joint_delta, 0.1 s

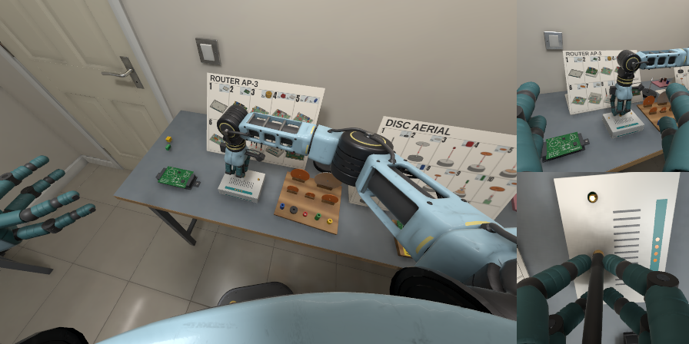R joints 71 8 -84 66 -108 84 85, 518 5 916, 1 3 -100, -89 46 0, 9, tips 19 -18 131, 19 7 132, -19 7 131, -19 -8 131. L joints -27 16 59 140 -64 77 -134, 339 303 1181, 71 -70 -7, -70 -71 7, 112, tips 19 66 131, 19 -66 131, -19 -66 131, -19 66 131. Torso joints 766. Base. Camera 123 -8 1456, 58 -8 -81, -14 -99 0

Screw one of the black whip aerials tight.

R492496512484484503681498t500501500i500497499m500497500r500501500 L501502499500499499501500 B500500500
